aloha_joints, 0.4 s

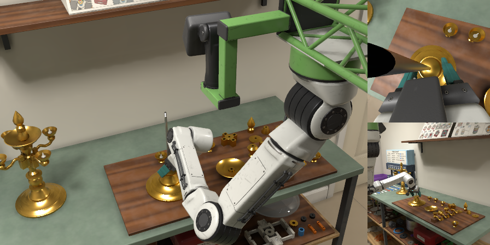R joints -90 36 89 106 -14 -74 -39, 808 204 94, 53 30 -79, 50 -87 0, 64. Torso joints 597. Base. Camera -322 543 1035, 79 -28 -54, -36 -93 -4
[-1.578, 0.632, 1.551, 1.850, -0.248, -1.284, -0.676, 0.68, 0.597, 0.000, 0.000, 0.000]

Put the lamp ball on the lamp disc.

[-1.743, 0.617, 1.706, 2.012, -0.217, -1.344, -0.700, 0.68, 0.597, 0.000, 0.000, 0.000]
